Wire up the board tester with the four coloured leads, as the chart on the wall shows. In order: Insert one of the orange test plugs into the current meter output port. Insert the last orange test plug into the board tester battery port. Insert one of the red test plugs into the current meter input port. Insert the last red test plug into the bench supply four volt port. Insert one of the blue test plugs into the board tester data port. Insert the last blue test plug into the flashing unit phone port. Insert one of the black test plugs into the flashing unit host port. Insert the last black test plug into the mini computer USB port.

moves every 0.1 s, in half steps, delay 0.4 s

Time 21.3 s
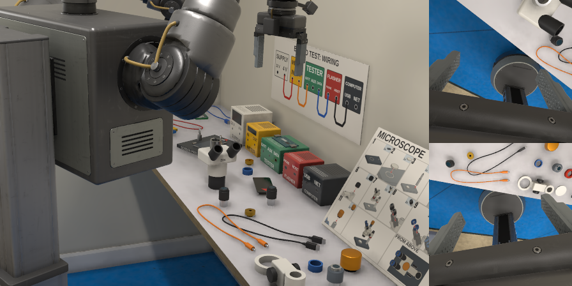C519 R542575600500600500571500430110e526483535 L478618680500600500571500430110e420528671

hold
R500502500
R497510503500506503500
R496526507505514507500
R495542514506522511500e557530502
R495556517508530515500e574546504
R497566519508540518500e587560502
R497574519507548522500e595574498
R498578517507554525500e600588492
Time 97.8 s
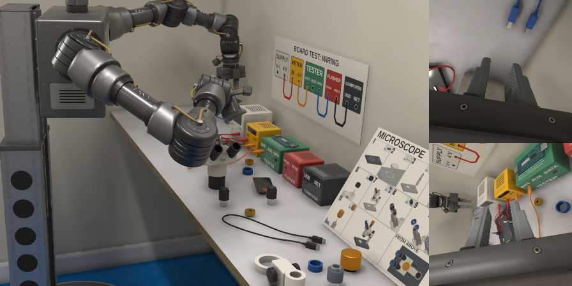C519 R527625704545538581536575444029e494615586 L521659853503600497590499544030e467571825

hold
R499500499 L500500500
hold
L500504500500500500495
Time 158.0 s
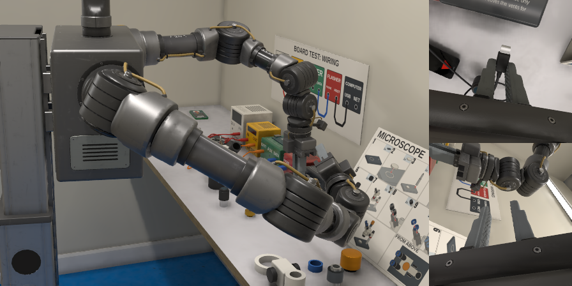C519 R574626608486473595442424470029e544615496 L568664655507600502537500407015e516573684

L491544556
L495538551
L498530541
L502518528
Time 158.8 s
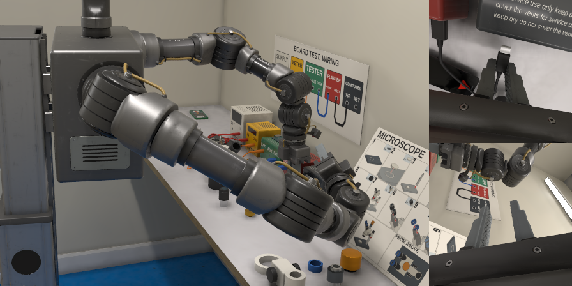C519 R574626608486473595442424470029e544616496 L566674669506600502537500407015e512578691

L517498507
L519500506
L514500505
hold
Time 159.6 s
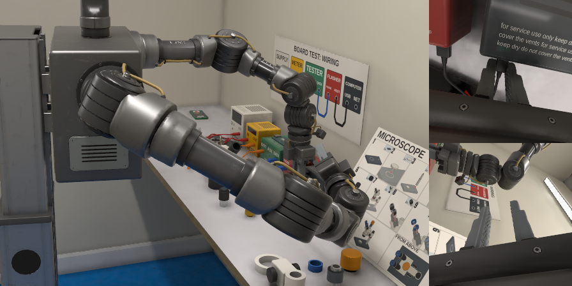C519 R574626608486473595442424470029e544616496 L570675671505600502537500407015e514579687

L522500509
hold
hold
L509500502
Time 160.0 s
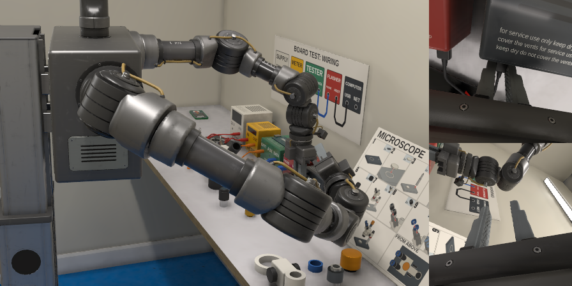C519 R574626608486473595442424470029e544616496 L571675672504600502537500407015e515580685

L500500500
L499500499
hold
L497500500
R499500501
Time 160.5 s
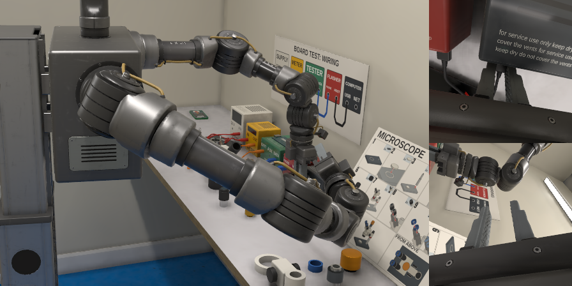C519 R574626608486473595442424470029e544616496 L571675672506600502537500407015e514580687

hold
hold
L500500500
L501500501500500500514
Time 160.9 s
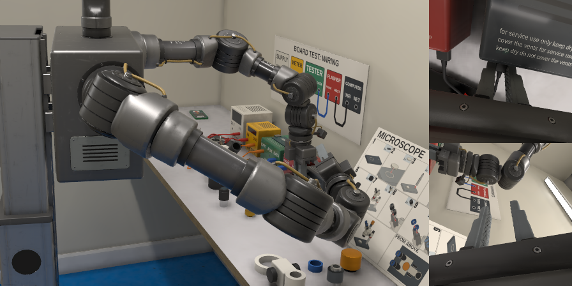C519 R575626608486473595442424470029e544616496 L571675672507600502537500407015e514579688

hold
hold
R501500499 L501500499
L499494499
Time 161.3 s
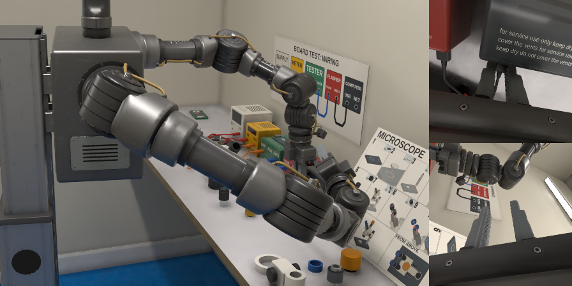C519 R574626608486473595442424470029e544616496 L571675672507600502537500407015e514580688

L484474494
L472450489
R497498500 L472430489499502499500e481446531
L480418490494504498500
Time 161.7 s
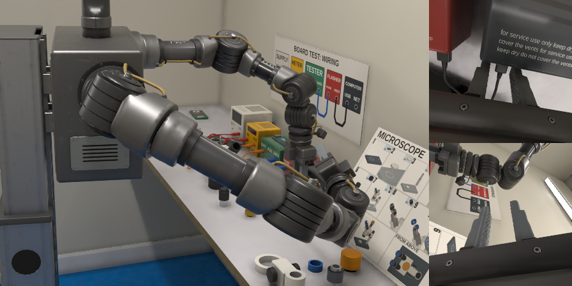C519 R574627608486473595442424470029e544616496 L571675672507600502537499407029e514579688

L490406491488506492500
L497396492482508487500
L503398497482508484500
L508408499482508484500e461458538
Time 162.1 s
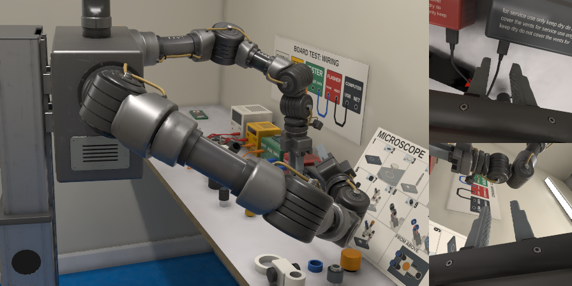C519 R574626608486473595442424470029e544616496 L566663670508600501536498407029e509569695

L507426498488506489500e472462523
L504446498494504495500
L503472497
hold
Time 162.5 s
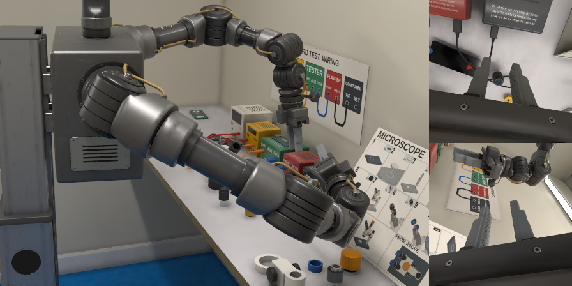C519 R574626608486473595442424470029e544616496 L566642669518598489530484406029e500559705

L499500501
hold
hold
hold
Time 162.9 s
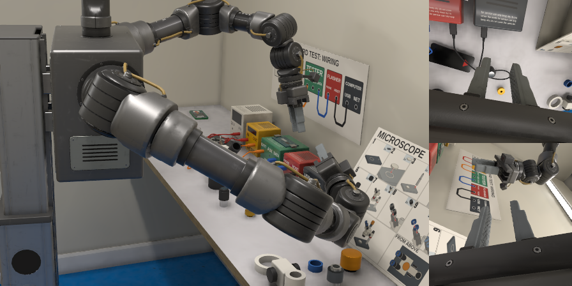C519 R574626608486473595442424470029e544615496 L567632668521596484527479406029e498556706

hold
hold
hold
hold
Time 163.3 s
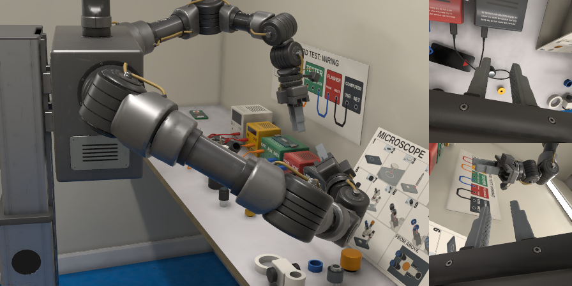C519 R574626608486473595442424470029e544615496 L567632668521596484527479406029e498556706

hold
hold
hold
hold
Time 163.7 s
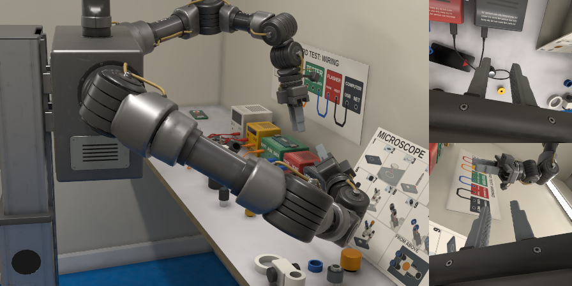C519 R574626608486473595442424470029e544615496 L567632668521596484527479406029e498556706

hold
hold
hold
hold
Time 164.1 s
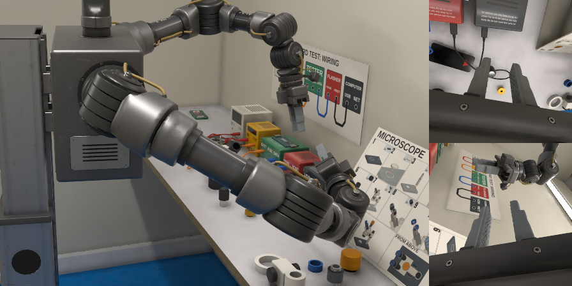C519 R574626608486473595442424470029e544615496 L567632668521596484527479406029e498556706

done
